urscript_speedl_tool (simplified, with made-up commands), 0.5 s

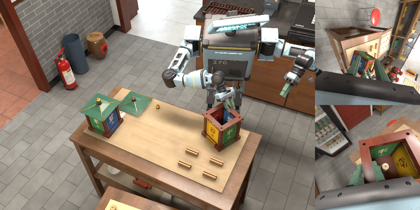R 320 1393 1271, 34 77 -55, -84 -1 -53, 29. L 594 1263 1241, -52 71 -48, -52 -71 -48, 40. Base. Camera 1609, -6 72 69, 100 9 0

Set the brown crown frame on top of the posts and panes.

right: speedl(in_tool([-0.007, 0.000, 0.010, 0.00, 0.00, 0.00]), a=5)
right: rq_move(255)
left: speedl(in_tool([0.000, 0.000, 0.000, 0.00, 0.00, 0.00]), a=5)
left: rq_move(163)
set_base([0.000, 0.000, 0.000])
